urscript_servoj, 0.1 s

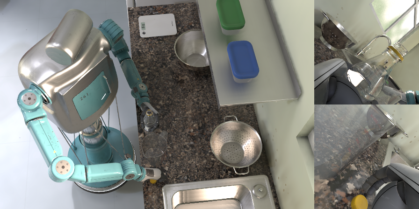R joints 74 27 -100 76 -114 32 -163, 543 -75 928, 0 0 -100, 72 70 0, 54, tips 15 12 124, 24 82 125, 6 81 125. L joints -19 23 -21 116 -45 4 149, 374 82 1023, 37 -93 1, -93 -37 4, 24, tips 17 -33 122, 22 -80 125, 4 -64 123. Torso joints 426. Camera 946 -515 2658, -32 38 -86, 77 63 -1
servoj([1.2898, 0.4627, -1.7400, 1.3307, -1.9846, 0.5628, -2.8535]) # right
rq_move(111) # right
set_thumb([0.015, 0.012, 0.124]) # right
set_index([0.024, 0.082, 0.125]) # right
set_middle([0.006, 0.081, 0.125]) # right
servoj([-0.3302, 0.3962, -0.3668, 2.0195, -0.7894, 0.0737, 2.5958]) # left
rq_move(192) # left
set_thumb([0.017, -0.033, 0.122]) # left
set_index([0.022, -0.080, 0.125]) # left
set_middle([0.004, -0.064, 0.123]) # left
set_torso([0.426])

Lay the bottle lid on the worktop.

servoj([1.2904, 0.4610, -1.7403, 1.3276, -1.9810, 0.5628, -2.8566]) # right
rq_move(108) # right
set_middle([0.007, 0.082, 0.125]) # right
servoj([-0.3368, 0.3703, -0.3470, 1.9950, -0.7926, 0.1046, 2.5857]) # left
rq_move(232) # left
set_thumb([0.014, -0.047, 0.117]) # left
set_index([0.022, -0.074, 0.125]) # left
set_middle([0.004, -0.062, 0.122]) # left
